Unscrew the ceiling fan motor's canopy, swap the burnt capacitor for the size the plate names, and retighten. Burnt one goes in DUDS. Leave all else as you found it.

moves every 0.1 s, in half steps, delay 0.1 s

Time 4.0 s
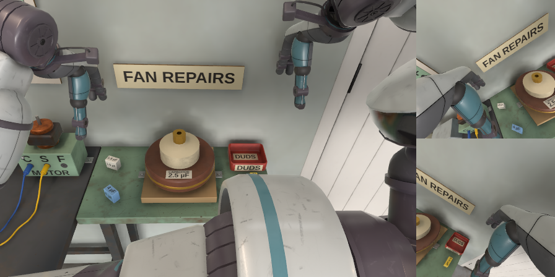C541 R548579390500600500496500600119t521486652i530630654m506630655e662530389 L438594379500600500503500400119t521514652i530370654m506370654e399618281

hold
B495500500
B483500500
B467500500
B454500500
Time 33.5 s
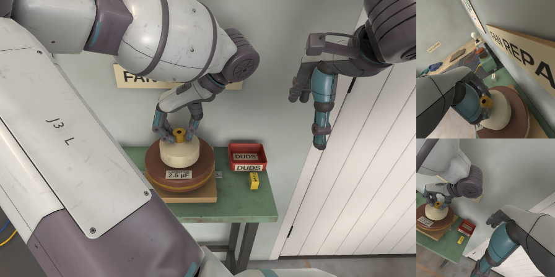C541 R549579360500600500497500600119t521486652i530630654m506630655e663530358 L486618390500600500599500510022t517463652i534420654m509422653e436522322

L500496506499506501500t503490498i499505499m500504499
L499496504500506500500t500501500i500499500m500499500
L499496504500508500500e492506497
L501496504500520500500m500499500
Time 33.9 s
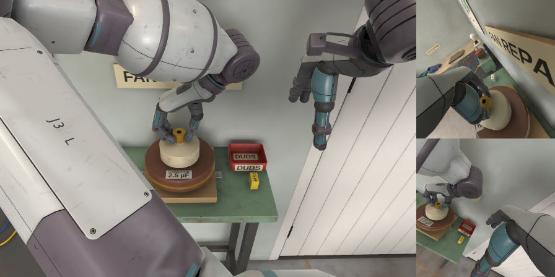C541 R549579360500600500496500600119t521486652i530630654m506630655e663530358 L486618391500600500600500507025t517465653i534419654m508421654e435523322

L500498503500536500500t500500499i500499500m500499500
L500500500500566500500t500501500i500498500m500499500
L500500500500592500500t501506500i500494500m500494500
L499500499500602500500t503506500i500495500m501493500e416548414
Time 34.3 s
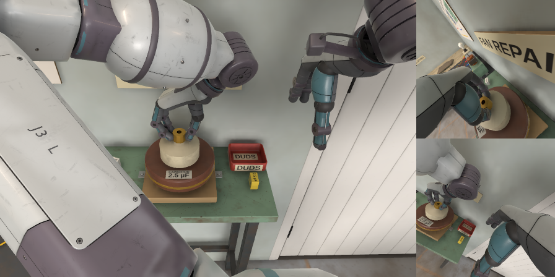C541 R550579360500600500496500600119t521486652i530630654m506630655e663530358 L486618391500600500598500478028t517467652i534418654m508418654e431524317

L499500499501604499500t503504500i500498500
L499500499501600499500t503501500m501499500
L499500499501594499500i500500501
L499502499500588497500i500499500
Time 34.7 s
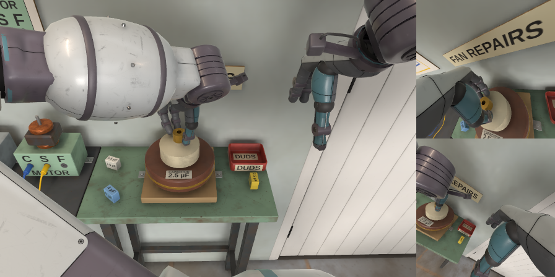C541 R549579360500600500496500600119t521486652i530630654m506630655e663530358 L486618391499600500547500412038t521472653i534413654m509412654e410539294

L499502501500582497500
L499502501500578497500
L497502500500574497500
L499500499500570497500
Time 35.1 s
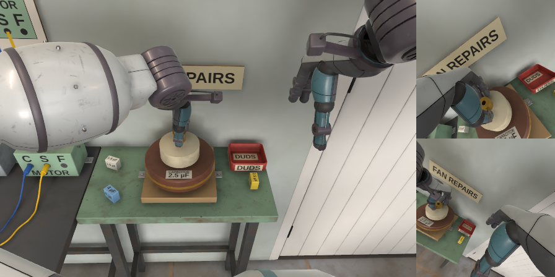C541 R549579360500600500496500600119t521486652i530630654m506630655e663530358 L486618391499600500487500401039t521472653i534413654m509413654e402552282

L499500501499568499500
L499500501497566497500
L500500500497564497500
L500502500499564499500
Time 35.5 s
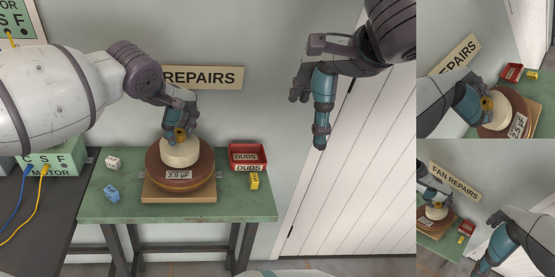C541 R549579360500600500496500600119t521486652i530630654m506630655e663530358 L486618391499600501440500420039t521472653i534413654m509413654e401556281

L499502501499568499500
L499500501496570499500
L501500501496572499500
L503502500496580499500e522496568
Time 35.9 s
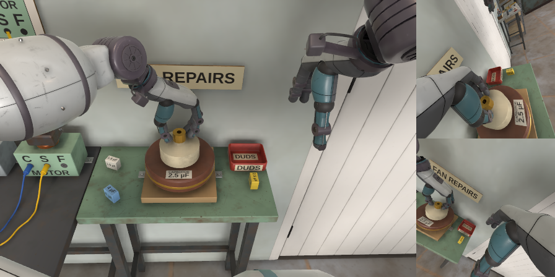C541 R549579360500600500496500600119t521486652i530630654m506630655e663530358 L486618391499600501409500460039t521472653i534413654m509413654e403555289

L503500500497590500500
L501500501497570500500
L504500501496532499500
L501500499
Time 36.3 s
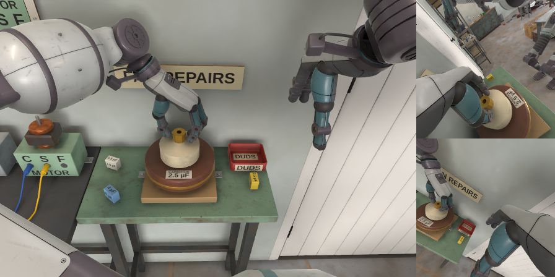C541 R549579360500600500496500600119t521486652i530630654m506630655e663530358 L486618391500600501401500512039t521472653i534412654m509413654e408554301

hold
hold
hold
Lt500499501i500501501m500501501
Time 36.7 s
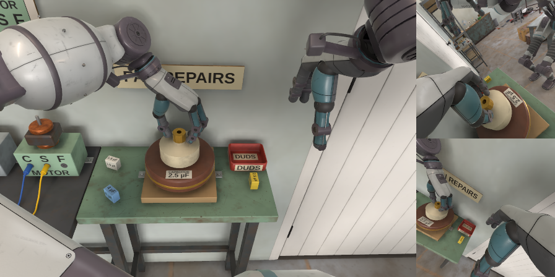C541 R549579360500600500496500600119t521486652i530630654m506630655e663530358 L486618391500600500401500513039t521472653i534412654m509413654e408554302

L500500500500498500500t500496501i500504501m500505501
L500500500500496500500t500492500i500505500
L500500500500496500500t500495500i500507500m500506500
L500500500500496500500t500499500i500506500m500505500
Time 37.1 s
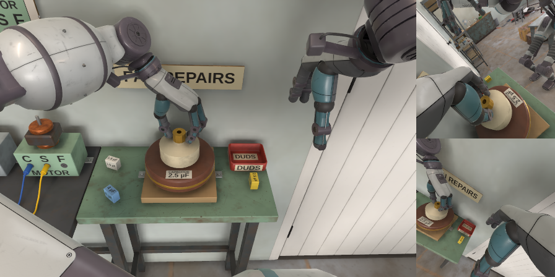C541 R549579360500600500496500600119t521486652i530630654m506630655e663530358 L486618391500600500401500512031t521468653i534416655m509417655e408554301

L500498500500494500500t501494499i500503499m499503499
L500498500500482500500t502484496i499506497m499505497
L500500500500466500500t502479494i499508497m499507496
L501498499501444501500t503479494i498509498m500507497
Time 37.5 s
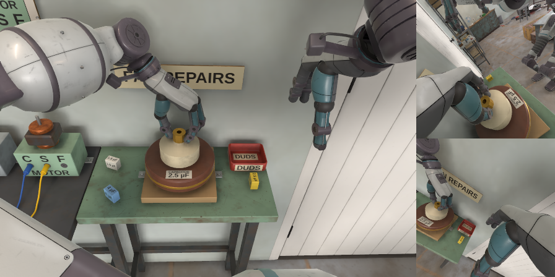C541 R549579360500600500496500600119t521486652i530630654m506630655e663530358 L486618391500600500400500501024t521465653i534420654m509422654e406555298

L501498499503424500500t503477493i498511497m500508497
L501498499501420499500t504474491i498513496m500509496
L501498499501426499500t504473491m499510496
L503498500503430500500
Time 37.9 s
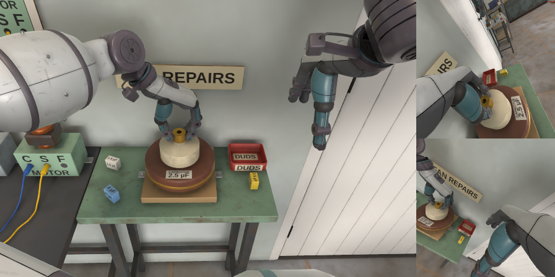C541 R549579360500600500496500600119t521486652i530630654m506630655e663530358 L486618391500600499414499449022t520464653i534420654m509422653e402556285

L503498500503432500500
L504498501503434500500m500509496e496496479
L504498501503434500500
L504496501501432501500t504475492m500508497
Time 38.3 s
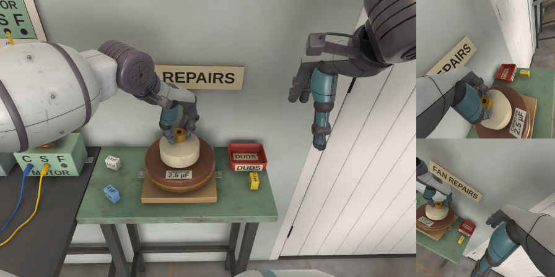C541 R549579359500600500496500600119t521486652i530630654m506630655e663530358 L486618391500600499449500414022t520464653i534421654m509422653e401555280

L504496501501432501500e511472514
L504498501501430501500e510488527
L503496503501428501500t505476492i498511497m500508497e515482541
L504496504501422501500i498510497
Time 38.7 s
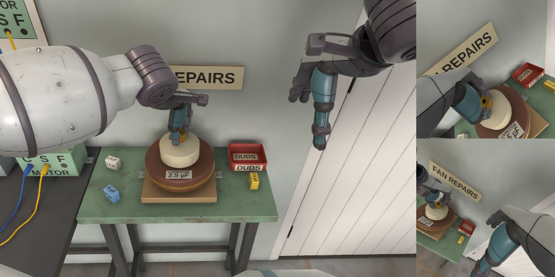C541 R549579360500600500497500600119t521486652i530630654m506630655e663530358 L486618390501600499499499400022t519464653i534421654m509422653e403551285

L504496504501416501500
L504496504501410501500m499507497
L504494504500404503500e578416597
L503492506500398503500
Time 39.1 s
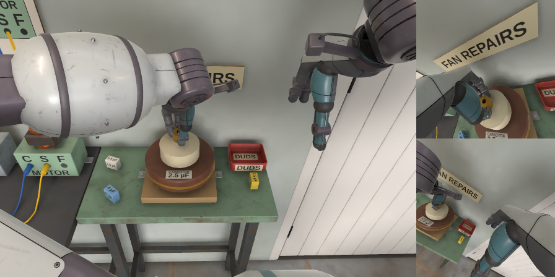C541 R549579359501600500497500600119t521486652i530630654m506630655e663530358 L486618390502600500559499419023t519464653i533420654m508422653e415535301

L503490506500396503500
L503490506499394504500t507475492i499511496m500508497
L501488507499394504500e580466584
L503488506500422503500e553486557
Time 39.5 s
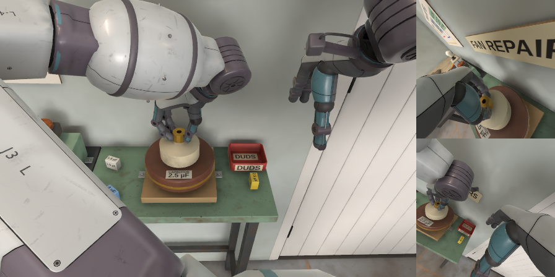C541 R549579360501600500497500600119t521486652i530630654m506630655e663530358 L486618390501600500599499485023t519464653i533420654m508422654e432525319

L500488506500464503500t505475492m500510496
hold
L500488506
hold
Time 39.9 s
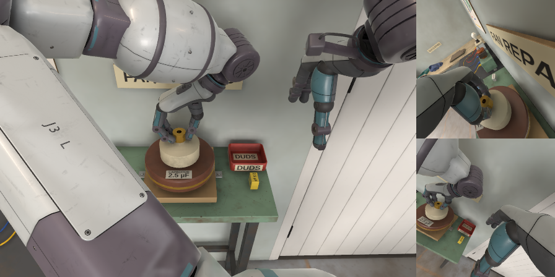C541 R549579360500600500497500600119t521486652i530630654m506630655e663530358 L486618390500600500599500510023t519464652i534420654m508422654e435524323

L500490506500502500500t502488497i499506499m500505498
L500494506500504500500t500501500i499500500m500501500
L500496506500506500500i500499500m500499500
L499496504500508500500
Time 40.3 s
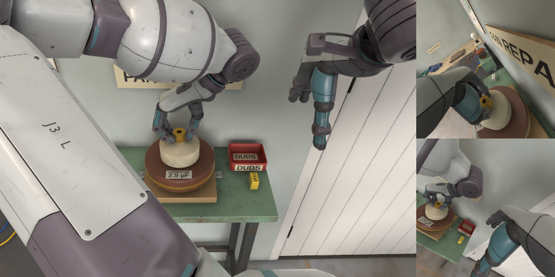C541 R549579360500600500496500600119t521486652i530630654m506630655e663530358 L486618390500600500600500509024t518465653i533419654m508421654e435524323

L500498503500514500500t501500500i500499500m500499500
L500498503500526500500t501501500i500498500m500499500
L499498501500554500500t501505500i500495500m500494500
L500500500500584500500t502506500i500495500m501493500
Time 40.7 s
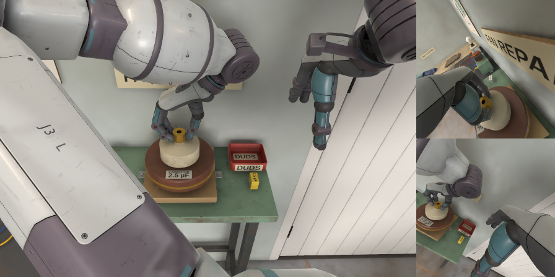C541 R549579360500600500496500600119t521486652i530630654m506630655e663530358 L486618391500600500600500492029t519467653i533417654m508418654e431525318

L499500499500600500500t502504500i500497500e423542421
L499500499501604499500t502501500m501498500
L499500499501602499500
L499500499501596499500m500501500
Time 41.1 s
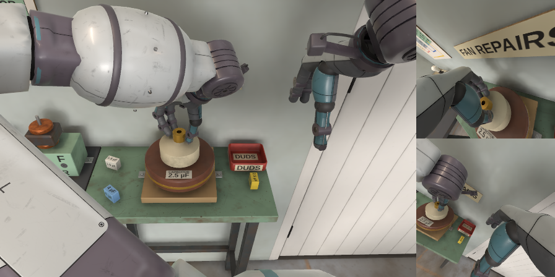C541 R549579360500600500496500600119t521486652i530630654m506630655e663530358 L486618391499600499575500434039t521472653i533413654m509412654e419532306

L500502497500590497500
L499502499500584497500
L497502500500580497500
L499500501500576497500
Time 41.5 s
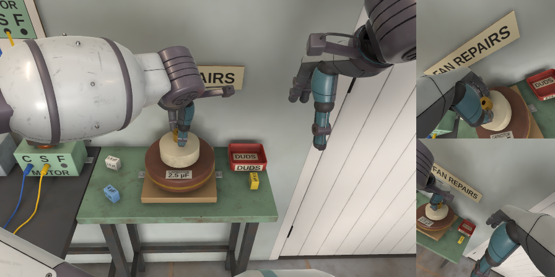C541 R549579360500600500496500600119t521486652i530630654m506630655e663530358 L486618391499600499508499400038t521472653i533413654m509413654e403550285

L500500500500572497500
L499500501500568497500
L499502501500568497500
L500502500500568497500
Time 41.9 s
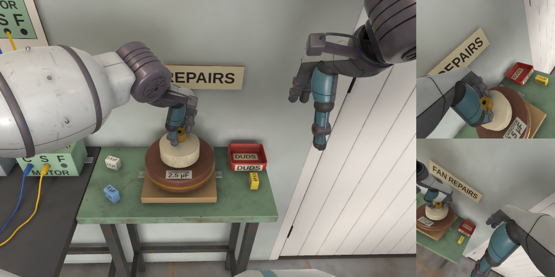C541 R549579360500600500496500600119t521486652i530630654m506630655e663530358 L486618391499600500456500410038t521472653i533413654m509413654e401557281

L500500500499566499500
L499500501497566497500
L500500500496568499500
L500502500497572500500
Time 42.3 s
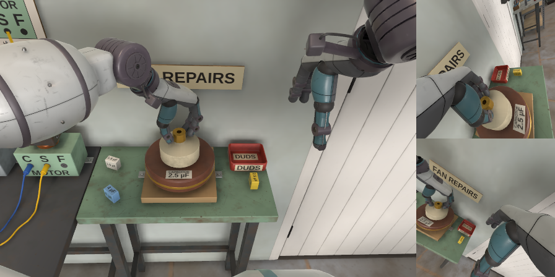C541 R549579360500600500496500600119t521486652i530630654m506630655e663530358 L486617391499600501422500438038t521472653i533413654m509413654e401557283

L501502501497578500500e519496562
L501500501496586499500
L501500501496582499500
L503500500499548499500
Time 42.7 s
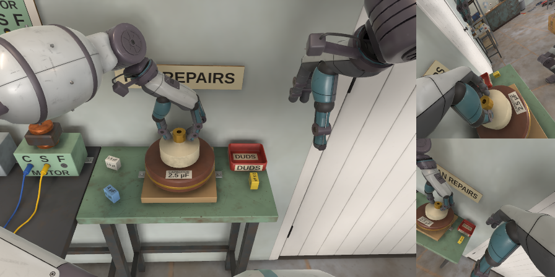C541 R549579360500600500496500600119t521486652i530630654m506630655e663530358 L486618391500600501400500500038t521472653i533413654m509413654e407555300

L503500500497516500500
hold
hold
hold
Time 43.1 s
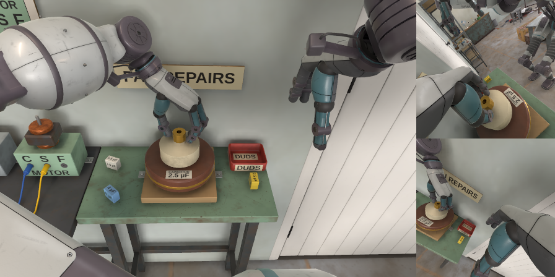C541 R549579360500600500496500600119t521486652i530630654m506630655e663530358 L486618391500600500401500514038t521472653i533413654m509413654e408554302

L500500500500498500500
L500500500500496500500t500497500i500503500m500504500
L500500500500496500500t500493500i500507500m500505500
L500500500500496500500t500491500i500504500m500505500
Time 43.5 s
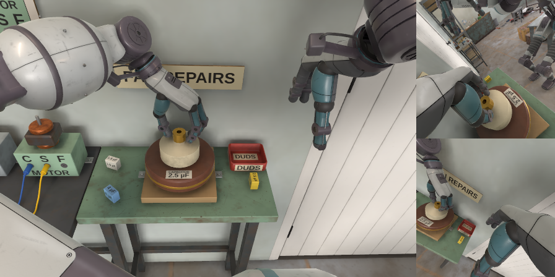C541 R549579360500600500496500600119t521486652i530630654m506630655e663530358 L486618391500600500401500512034t521470653i533415654m509415654e408554302

L500500500500496500500t500497500i500504500m500505500
L500500500500494500500t500501500i500499500m499500500
L500500500500482500500t501491498i500505499m500504499
L500500500500466500500t502479494i499510497m500508496
